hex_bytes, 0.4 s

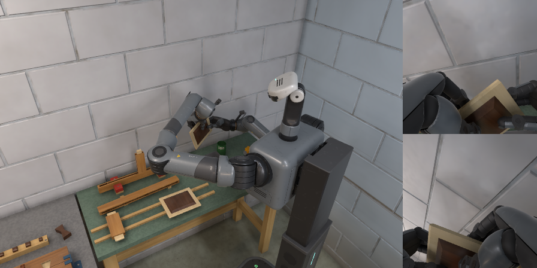R 29 883 1324, -71 -10 -70, -70 1 71, 6, tips 17 35 123, 24 57 125, 6 57 124, -14 58 120. L -6 861 1284, 23 94 23, 77 -3 -64, 6, tips 16 -34 124, 24 -56 125, 6 -57 124, -13 -56 122. Base. Camera 1180, 0 58 82, 100 0 0

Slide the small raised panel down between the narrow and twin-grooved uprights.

7F48097F3800800800EDF7A65FE90E81A95F8A980089B844803835808800800800800800800FFF800800800800800800800800800800800800800800800
